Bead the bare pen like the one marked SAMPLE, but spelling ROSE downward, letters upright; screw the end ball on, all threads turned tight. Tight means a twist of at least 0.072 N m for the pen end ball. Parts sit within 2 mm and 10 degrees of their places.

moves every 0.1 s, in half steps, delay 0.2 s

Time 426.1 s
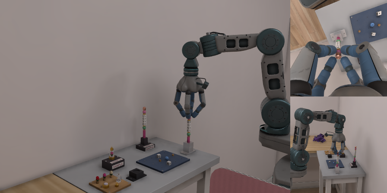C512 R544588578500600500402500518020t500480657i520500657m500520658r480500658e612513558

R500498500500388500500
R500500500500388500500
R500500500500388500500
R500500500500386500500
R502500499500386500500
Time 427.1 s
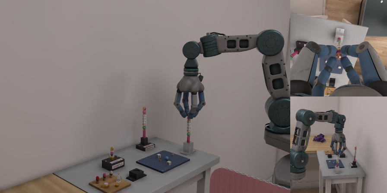C512 R544588578500600500531500405020t500480657i520500657m500520658r480500658e614514562

R500500500500410500500
R500500500500436500500
R500500500500464500500
hold
hold
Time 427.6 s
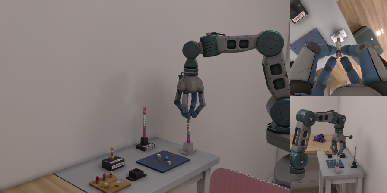C512 R544588577500600500590500456020t500480657i520500657m500520658r480500658e614515564

hold
Rt500504500i495500500m500494500r505500500
hold
Rt500504500i495500500m500494500r505500500
Rt500504500i495500500m500494500r505500500
Rt500502500i495500500m500499499r505500500
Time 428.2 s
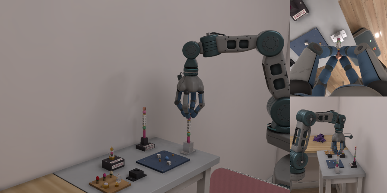C512 R544588577500600500591500458012t500484657i516500657m500515658r484500658e614515564

Rt500504498i493500497m500492496r507500497
Rt500512493i480500488m500479487r520500488
Rt500520487i469500477m500468477r531500477
R500498500501512502500t500521486i467500475m500466475r533500475
R500498500501534502500t500520487
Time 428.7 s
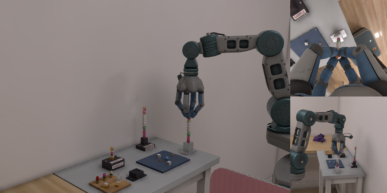C512 R544588577501600500591500458007t500486657i513500658m500513657r487500658e614515564

R500498500500562500500m500467476
R498498501500590500500e499500503
R498498501500608500500
R501498502500614500500
R500500500500614500500
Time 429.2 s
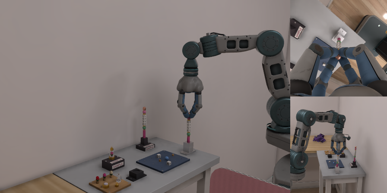C512 R544588577500600500557500418006t500487656i512500657m500512657r487500657e614514564

R500500500500612500500
R500500500500612500500
R500500500500614500500
R500500500502614499500
R500500500502614499500
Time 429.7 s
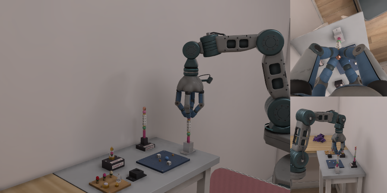C512 R543588577500600500459500409006t500487656i512500657m500512657r487500657e613514562

R500500500500612500500
R501500502500612500500
R501500502500614500500
R500500500500614500500
R500500500500614500500
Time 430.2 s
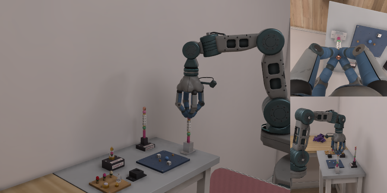C512 R544588578500600500401500489006t500487656i512500657m500512657r487500657e613513559

R500500500500614500500e497500493
R500500500500612500500
R501500502500612500500
R498500501500614500500
R500500500500614500500
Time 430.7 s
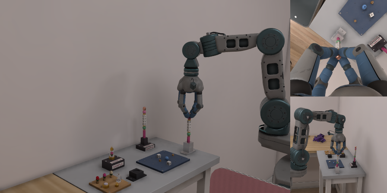C512 R544588577500600500431500573006t500487656i512500657m500512657r487500657e612513556

R500500500500614500500
R500500500500614500500
R498500501500614500500
R498502501500614500500
R498502501500614500500
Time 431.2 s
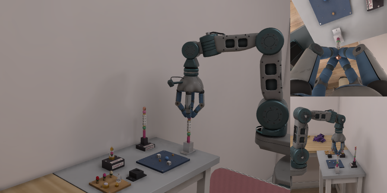C512 R544588577500600500537500593006t500487656i512500657m500512657r487500657e610512552

R498500501500612500500e495500487
R498502501500612500500
R498502501500614500500t500519488
R498502501502602499500
R498502501502580499500r534501474
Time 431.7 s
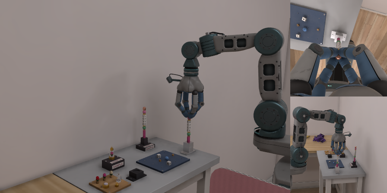C512 R544588577500600499599500516006t500487656i512500657m500513657r487500657e608512548

R497502499501552502500
R498500501501524502500i470501477
R498500501
hold
hold
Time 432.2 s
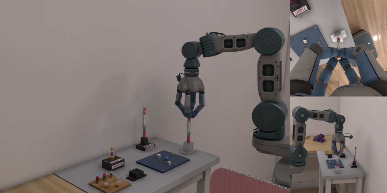C512 R544588577500600500594500465006t500487656i511500656m500512657r486500657e607512544

Rt500510495i483500490m500482490r519500489
Rt500500501i499500500m500499500r499500500
Rt500498500i502500500m500502500r498500500
Rt500496500i504500500m500504500r496500500
Rt500492500i508500500m500508499r493500500
Ri509500500m500508499r493500500
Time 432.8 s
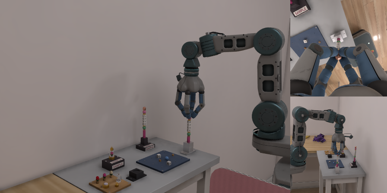C512 R544588578500600500594500465011t500485656i514500657m500516658r484500657e607512544

Rr495500500
Rt500498501i503500500m500502500r498500500
hold
hold
R500500500500470500500
R500500500500436500500
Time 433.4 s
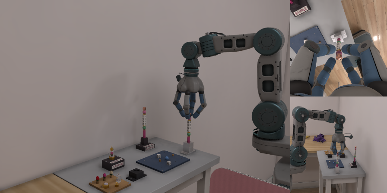C512 R544588577500600500594500465027t500477657i523500657m500523657r477500657e607512544

R501498502500410500500
R500498500500394500500
R500498500500388500500
R498498501500386500500
R498498501500386500500e510500526
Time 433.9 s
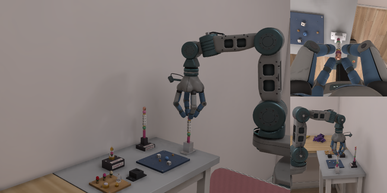C512 R544588577500600500597500524027t500477658i523500657m500523657r477500657e608512547

R500500500500390500500
R503500501500402500500
R500498500500420500500
R500498500500454500500
hold
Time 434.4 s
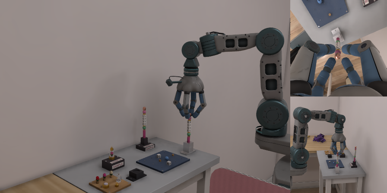C512 R544588578500600500532500595027t500477658i523500657m500523657r477500657e610512552

R500500500
hold
Rt500505500i496500500m500495500r505500500
hold
Rt500505500m500495500r505500500
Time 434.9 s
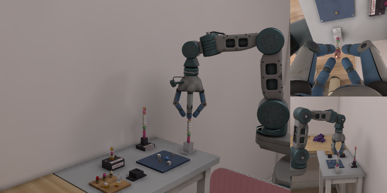C512 R544588578500600500513500599027t500477658i523500657m500523657r477500657e611512553

Rt500505500i496500500m500495500r505500500
Rt500505500i496500500m500495500r505500500
Rt500505500i496500501m500495500r505500500
Rt500501500i496500501m500495500r500500499
Rt500500499i495500500m500500499r499500499
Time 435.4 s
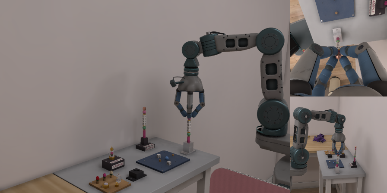C512 R544588578500600500513500599011t500485658i517500657m500516658r484500658e611512553

Ri494500499
Rt500507497i493500496m500491496r509500497
Rt500515493i482500489m500478489r522500489
Rt500518490i477500485m500473484r527500484
R500500500500502500500i477500485
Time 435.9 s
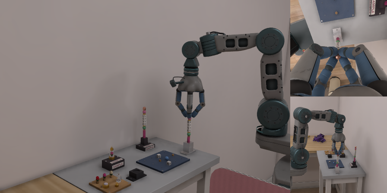C512 R544588578500600500513500599009t500486657i512500657m500514657r484500657e611512553

R500500500500520500500t500517490i477500485m500474484r526500484
R500500500500542500500t500518490i476500484m499473483r526500483
R500500500500554500500r527500483
R500498500500556500500t500518489i475500483m499472482r528500482
R501498502500554500500t500520488i474500481m499470480r530500480
R501500502500552500500t500522487i471500479m499467477r533500477
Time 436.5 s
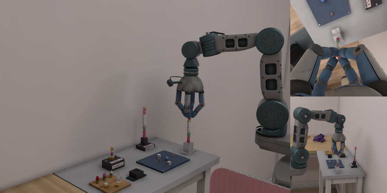C512 R543588577500600500537500593006t500487657i511500657m500513657r485500657e610512551

R501500502500540500500t500523486i470500478m499466476r534500476
R500500500500528500500m499466476
R500500500500500500500m499466476
Rm499466476
Rm499466476
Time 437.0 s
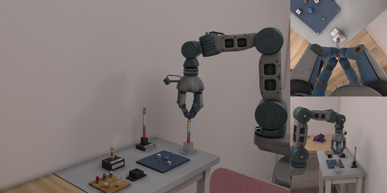C512 R544588577500600500570500572006t500487657i511500656m500513657r485500657e609512550

Rm499466476
Rm498466476r535500475
Rm498466476
Rm498466476
Rm498466476
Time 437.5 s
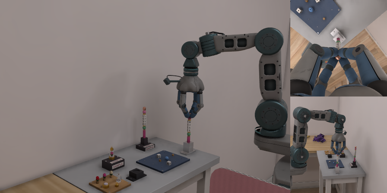C512 R544588577500600500566500575006t500487657i511500656m500513657r485500657e609512550

Rt499522486m498466476
Rt499522486m498466476
Rt499522486m498466476
Rt499522486m498466475
Rm498466476
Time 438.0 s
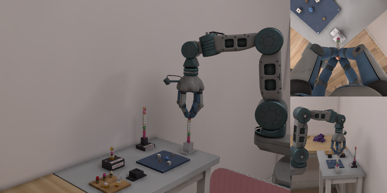C512 R544588577500600500567500575006t500487657i511500656m500512657r486500657e609512550

Rt499522486m498466475
Rt499522486i471500479m497466475r535500474
Rt500514493i481500489m498478487r522500487
Rt500502499i497500498m500496498r504500498
R500502500500494500500t500498500i502500500m500502500r498500500
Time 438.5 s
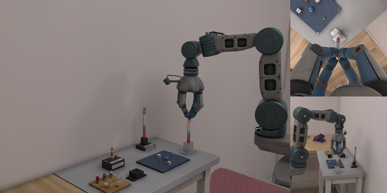C512 R544588577500600500567500574006t500487657i511500656m500513657r486500657e609512550

R500510500500482500500t500496500i504500500m500504500r497500500
R501518502500472500500t500493500i508500500m500508500r493500500
R500520500500466500500t500489499i512500500m500511499r489500499
R500520500500464500500t500492500m500508500r493500500
R500520500500464500500t500496500i505500500r497500500
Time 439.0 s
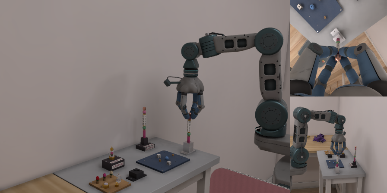C512 R544590578500600500558500581016t500482657i516500657m500517658r481500658e609512550

R500520500498464501500
R500518500499464503500
R503518501500464500500
R503520501500462500500
R500520500500462500500
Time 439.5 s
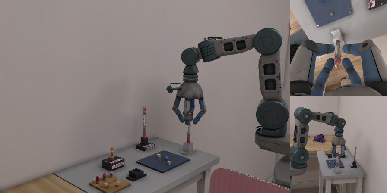C512 R543595578500600500528500596031t500475657i525500657m500525657r475500657e609512552

R500520500500464500500
R500520500500464500500
R500520500500464500500
R500518500500466500500
R500516500500470500500
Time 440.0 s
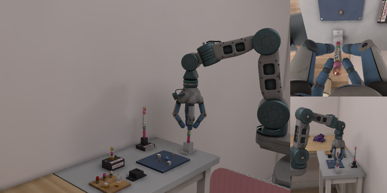C512 R544600578500600500494500600031t500475657i525500657m500525657r475500657e608513554

R500512500500478500500
R502506499500488500500
hold
hold
hold
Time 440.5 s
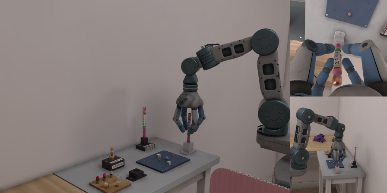C512 R544604578500600500471500596031t500475657i525500657m500525657r475500657e607513555

R498478501t500491500i510500500m500510500r491500500
R500454500
R500430500
R500416500m500503500
R504412499
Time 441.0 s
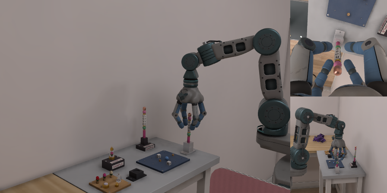C512 R544598578500600500471500596047t500467657i532500657m500533658r467500657e609513555

R511416496
R523426489
R537436479
R539452478
R531468481e531500497
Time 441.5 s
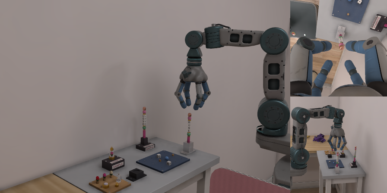C512 R547576576500600500471500596049t500466657i534500657m500534658r466500657e614512552

R516486492
hold
R500500500
hold
hold
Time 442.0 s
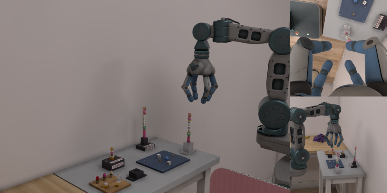C512 R553570573500600500471500596049t500466657i534500657m500534658r466500657e621512551

hold
hold
hold
hold
hold
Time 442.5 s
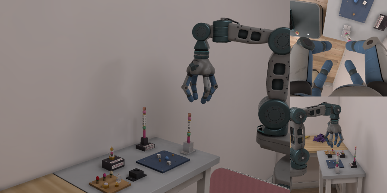C512 R553570573500600500471500596049t500466657i534500657m500534658r466500657e621512551

hold
hold
hold
hold
hold
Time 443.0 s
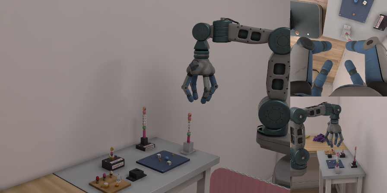C512 R553570573500600500471500596049t500466657i534500657m500534658r466500657e621512551

done
